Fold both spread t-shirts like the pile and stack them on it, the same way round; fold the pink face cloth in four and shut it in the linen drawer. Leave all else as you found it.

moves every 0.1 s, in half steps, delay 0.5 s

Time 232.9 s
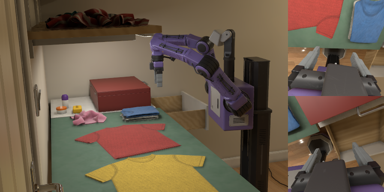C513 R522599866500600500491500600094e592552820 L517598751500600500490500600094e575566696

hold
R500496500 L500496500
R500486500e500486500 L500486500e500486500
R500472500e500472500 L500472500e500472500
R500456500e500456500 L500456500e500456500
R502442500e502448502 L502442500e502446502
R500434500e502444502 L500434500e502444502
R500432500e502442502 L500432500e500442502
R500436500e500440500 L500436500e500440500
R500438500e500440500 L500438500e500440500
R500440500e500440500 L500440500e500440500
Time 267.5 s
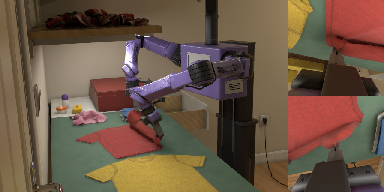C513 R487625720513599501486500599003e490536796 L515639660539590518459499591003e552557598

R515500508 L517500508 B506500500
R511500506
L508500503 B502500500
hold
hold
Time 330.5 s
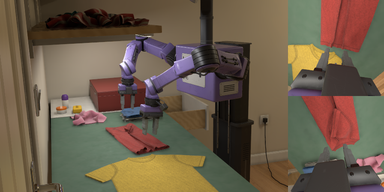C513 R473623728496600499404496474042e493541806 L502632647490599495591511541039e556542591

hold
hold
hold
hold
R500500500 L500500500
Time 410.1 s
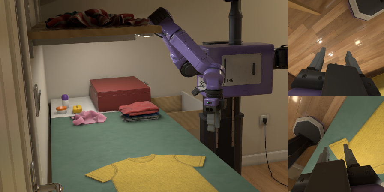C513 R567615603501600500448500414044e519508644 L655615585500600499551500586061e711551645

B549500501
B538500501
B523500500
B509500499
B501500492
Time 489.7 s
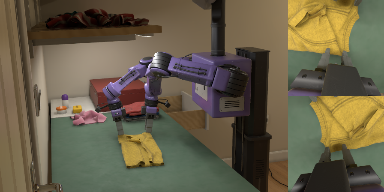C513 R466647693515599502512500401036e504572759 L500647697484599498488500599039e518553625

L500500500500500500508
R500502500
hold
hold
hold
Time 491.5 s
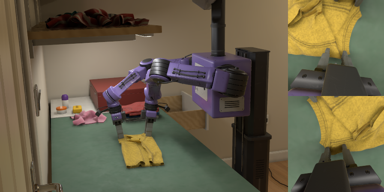C513 R466652694516599501512499401036e504575759 L500652698485599498488500599037e517558625

R500508498 L498506498
R501508496500500500492 L499506496502500500494
R501506496 L499506496
R501506496500500498495 L499506496502500500494
R501508494 L499506494
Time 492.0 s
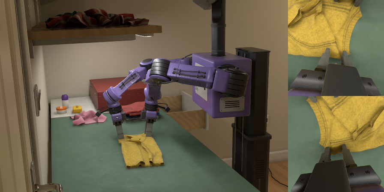C513 R466652694515599501512499401036e504575759 L500652698485599498488501599035e517558625

R501508494500500498494 L499506496500500500494
R501506492 L499506494
R501506492500500500495 L499506494500500498494
R501508492 L499506494
R501508492500500500496 L499508492500500498497
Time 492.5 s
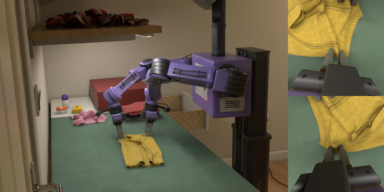C513 R466652693515599501511500401021e504575758 L500652697484599498488500599020e517558625

R501506492 L499508492500500500500
R501506492 L499508492
R501506490 L499508490
R501508490
L499508490
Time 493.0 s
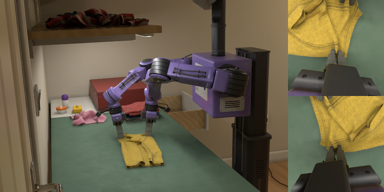C513 R466652692515599502511500401006e504574757 L500652696485599498488500599005e517558624

R501506494
hold
hold
R501490496500498498500 L501490494500502500500
R501474494503496496500 L501472492502502500500
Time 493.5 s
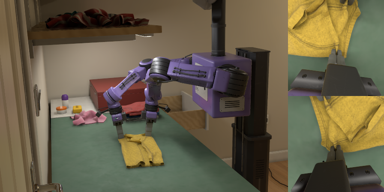C513 R466652691515599502511500401006e503574757 L500652695484599498488500599005e517557623

R501456492 L501456492504502501500
R501444490504498499500 L501444490506502501500e500466470
R502438486506498501500 L504440486e499468462
R502438482506498501500 L504438482506500499500e500468458
R503438476508498501500 L503438476506500499500
R504436472508498501500 L502436472508500499500
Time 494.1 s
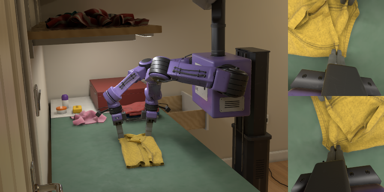C513 R466650691516599503512501401005e503573756 L500650694484599499488499599004e517554621

R505436464508500501500e490466468 L503436464508502501500
R506436458508500501500e488466458 L506436458508502501500
R507438450508498501500e488464452 L507438450506502501500
R506440444508498501500e488464444 L508440445506502501500
R509442439508498501500e489462436 L509444439508502501500
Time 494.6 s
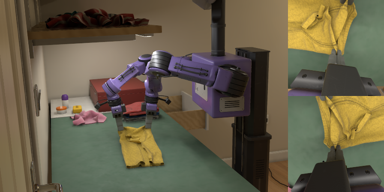C513 R467638687515599507514505401005e501565753 L500638691484599503489495599004e517547613

R509448437508500499500e491468434 L509450437508500501495
R507464452506500501500 L507464452
R504480472
hold
hold
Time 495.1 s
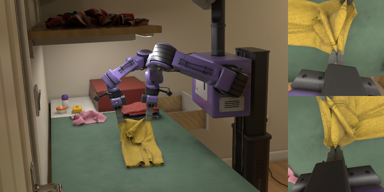C513 R468627680515598512514510401005e500560746 L501627683484598508490490599004e519541602

hold
hold
L502500498
hold
hold
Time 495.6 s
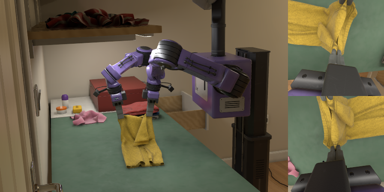C513 R469620671514598515515513402005e498555737 L502620675483598512490486599003e522537590

hold
hold
R504486474504500501500 L505486477504502501500
R509474451508498501500 L509472453508502501500e522498432
R512466427510498501500 L512464429510502501500e534496404
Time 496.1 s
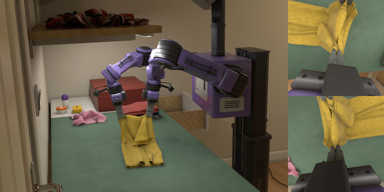C513 R469620671514598515515513402005e498555737 L502620675483598512490487599003e522537590

R514468413510498501500 L512468413510502501500e541504395
R515476407510498501500 L513478409508502501500e545512391
R512484413508498503500 L512486413508502499500
R509492437506500503500 L509494437
R505496464
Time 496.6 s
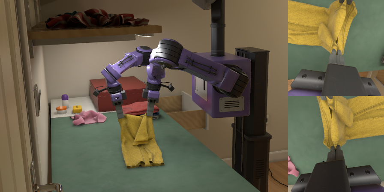C513 R469618669514598517515514402005e498554734 L503618673483598513491485598003e523536587

L502500486500500500500
hold
hold
hold
hold
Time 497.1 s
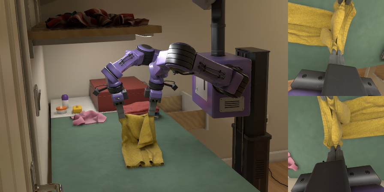C513 R472614652513596523516521404005e499551715 L505614656482596520492478597003e532538566

hold
hold
hold
hold
hold
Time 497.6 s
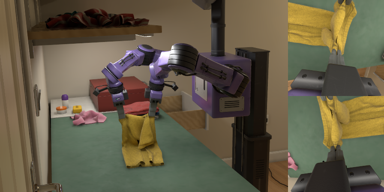C513 R472614650513596524515522404005e500551713 L505614654482596520492479597003e533539564

R500500502 B500500502
R499500504 L499500504 B500500504
R499500506 L499500504500502500500 B500500506
R499500508500502500500 L501498506 B500500508
R499500510 L501498508 B500500510
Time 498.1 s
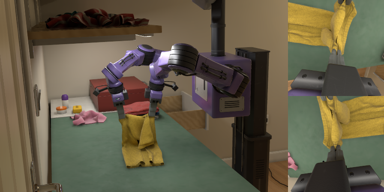C513 R472614650513596524515522404005e500551713 L505614654482596520492478597003e533539564

R498500514500504500500 L501500510500504500500 B500500512
R498498518500504500500 L498500514 B500500514
R497498522500506500500 L498500516500506500500 B500500516
R496500526500506500500 L497500520500506500500 B500500517
R496500532500508500500 L497500522502508500500 B500500518
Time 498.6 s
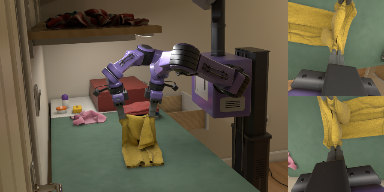C513 R472614649512596524517522404005e499551712 L505614653482596520491479597003e534539564

R495500536500508500500e493502535 L496500526502508500500 B500500519
R493498539500508500500 L496500530502510500500 B500500520
R492500541500510500500 L494500531500510500500 B500500522
R492500543500510500500 L494500531500510500500e479508523 B500500523
R494500546500510500500 L495498534500510500500e479508523 B500500523
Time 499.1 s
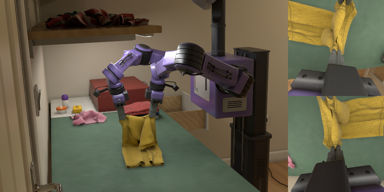C513 R472614646512596524519521404005e496550711 L506614651482596519488479597003e538538563

R493498548500510500500 L495498536500512500500 B500500524
R491498551500512500500 L495500538500512500500 B500500525
R491500551500512498500 L495500538500512500500 B500500525
R491500553502514498500 L495500540502512500500 B500500524
R490500555502514500500 L493498539502514500500 B500500524
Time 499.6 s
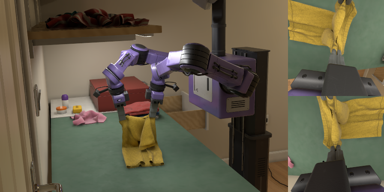C513 R473614644511596524520521404005e491550711 L506614650481596519487479597003e543539563

R490498555500514500500 L493500539502514500500e476510527 B500500524
R490500555500512500500 L493500539500512500500e476510527 B500500524
R491500553500512500500 L495500540500512500500e476510527 B499500523
R491500553500512500500 L493498539500512500500e478508527 B499500523
R491498551500512500500 L495498538500512500500e478508525 B500500522
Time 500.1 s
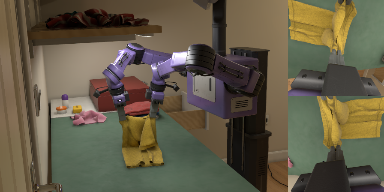C513 R473614643512596524521521405005e486548711 L506614649481596519486479597003e547539564

R493498552500512500500 L495500536500512500500 B500500521
R491500549502512498500 L493500535502512500500 B500500519
R491500549502512500500e500504546 L493500535502512500500 B500500518
R492500545502510500500 L495498534502510500500 B500500516
R494500542500510500500 L496500532500510500500 B500500514
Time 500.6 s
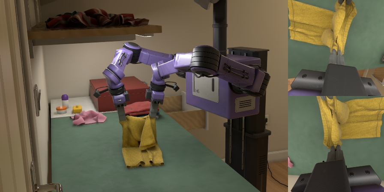C513 R473614643511597524521521404005e482547712 L506614649482596519486479597003e552541565

R495500540500508500500 L496500530500510500500 B500500513
R495500536500508500500 L496500526500508500500 B500500512
R494500531500506500500 L497500522500508500500 B500500510
R496500528500506500500 L497500520 B500500507
R497500524500506500500 L498500518500506500500 B500500505
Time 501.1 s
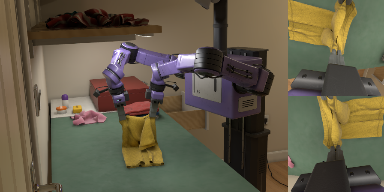C513 R473614645511596524520522404005e479547713 L506614650482596519487478597003e555542567

R497498520 L498500516 B500500504
R498498516502504500500 L498498512500504500500
R496498512 L499498508
R499500510 L499500506
R499500508500502500500 L499500506502502500500e496510499
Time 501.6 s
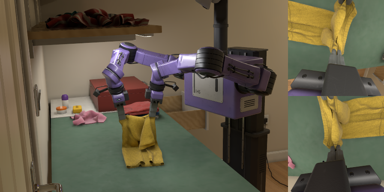C513 R472614647512596524518521404005e477548716 L506614652482597519489479597003e556543569

hold
R500500502
hold
hold
hold
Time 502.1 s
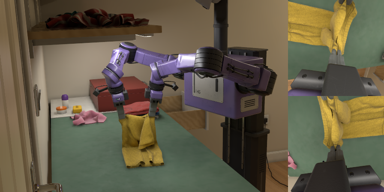C513 R472614649512596524517522404005e477547718 L505614653483597519490479597003e556543571

R504502472502500500500 L506502473502502500500
R510504445506502501500 L510504445504502501500
R513510421508500501500 L513512421506502501500e544522427
R516518411510500501500 L514518411508502501500e551532420
R514526413508500501500 L514526413510502501500e553540423
R513534419508500501500 L513532419508502501500e554540429
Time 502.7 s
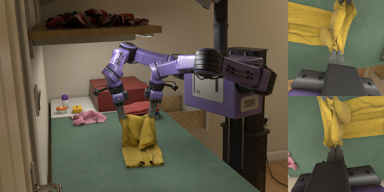C513 R472614650512596524516522404005e477548718 L505614654483596520491478597003e555544571

R512540425506498501500 L512540425508502501500e553544437
R514546429508498503500 L514546427508502501500e552544445
R513550433508498503500 L514552431508500501500e552548449
R513554437508498503500 L513556437508500501500
R510558445506498501500 L512558445508500501500
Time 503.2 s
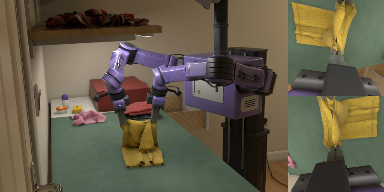C513 R474617633512595530516528405005e478547698 L508617637482595526493472596003e565550555

R509560451506498501500 L509558451508502501500
R508560459506500501500 L508558457508502501500
R507558463506500503500 L507558463
R506556471506498503500 L506556469506500501500
R505554477506498503500e520548458 L506554475506500501500e522544485
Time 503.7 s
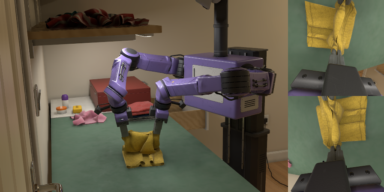C513 R477627620511593536517534407005e481554681 L510627624481593531494467594003e575559545

R504550482506498501500 L506552483508502501500
R506546485506500501500 L504546486508502501500
R503540490 L503540490
R503534494504498503500 L503534492506500501500
R502522498
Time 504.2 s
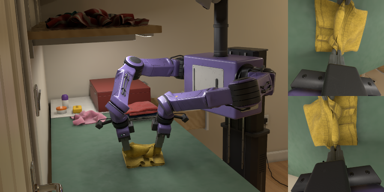C513 R478639613510591540517538409005e486563669 L511639616481591536495463593003e581567541

R502512500502498500500 L502512500
R500504500
hold
hold
hold
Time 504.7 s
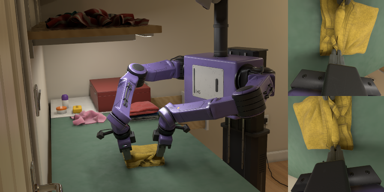C513 R479646611509590543517541411005e489568665 L512646614481590540496459591003e583572540

hold
R502502498494502499509 L498500500494500499511
R502502498488504498511 L496500497488498498513
R503504496482504500500 L497502495482498498500
R501504494478504499500 L499504494478496497500
R502504486474504496500 L500504486474496496500
R503506476472504496500 L503506476472496496500e476476513
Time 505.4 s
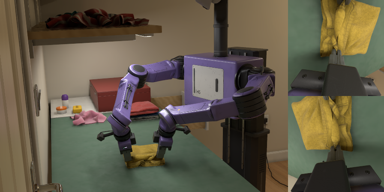C513 R479647611509589544518542411005e489570664 L512647614481590540496458591005e583573540

R505506466470504496500 L503506466470496496500e478476513
R505506460468504496500 L503506462470494496500e480476513
R506506458470506496500 L506506458470494496500e484476510
R506506458472506496500 L506506458472496496500
R504504456474504496500 L506504456474496496500
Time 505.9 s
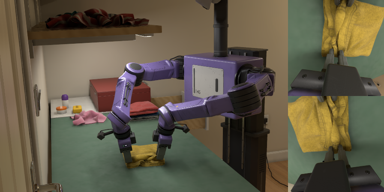C513 R479648610511594533516531406016e486568669 L512648613482594530493469595016e579569542

R506506456476504497500 L506506456476496497500
R506504456482502498500 L504504456482498500500
R504504456e512516484 L506504456
R506502456e520516471 L506500456
R506500456498500502503e523516463 L506500456498500500503e529502484
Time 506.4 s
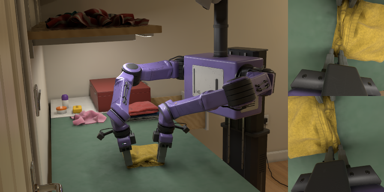C513 R480649602514598514513512402016e483569674 L513649606483598510490488599016e576565544

R506498458 L506498456498500500503e529502484
R505494462 L505496462e528506486
R504494472 L504494474e519500491
L502496486
L501498494
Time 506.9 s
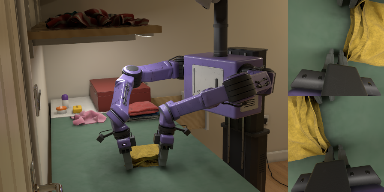C513 R481650594516599502512501401016e484572672 L514650598484599499488500599016e577562544

hold
hold
hold
hold
R498470498500506502511 L502470498501506496511
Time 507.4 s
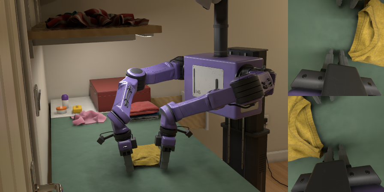C513 R482649587515599502512500401019e488573665 L515649591484599498489500599019e582562541

R496442497499514506514 L502444498501512492515
R492430499501524506500 L502430498499522492500
R490436503503532506504 L502436502497530492503e506474501
R485446506505538505500 L497446506495538493500
R479452509508540503503 L491454509493540495504
R474460515510542503500 L486460514493542495500
R469464520510542503503e497478510 L485464520492542497504
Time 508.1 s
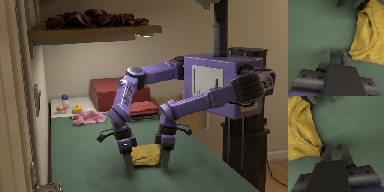C513 R481646586514599501509500400033e488571666 L515646590486599498491500600034e582560541

R464470523508542503500e492484511 L482470528492542497500
R462478527508540503503 L479476531492540497503
R460484529508538503500 L477486533492538497500
R461490531508534503500 L475490533494534497500e462502523
R473494522 L483496524496524497500e474508515
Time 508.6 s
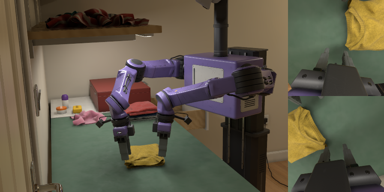C513 R478635588511599502484504401040e487563667 L514635591490599498515504599041e582555542

R484498512502512502500 L490498513
hold
hold
hold
B499500500
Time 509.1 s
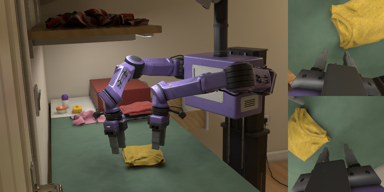C513 R471630593510599505458508410046e486560670 L510630597491600496541508591048e576553546

B491500500
B479500500
B471500500
B475500500
R504496503
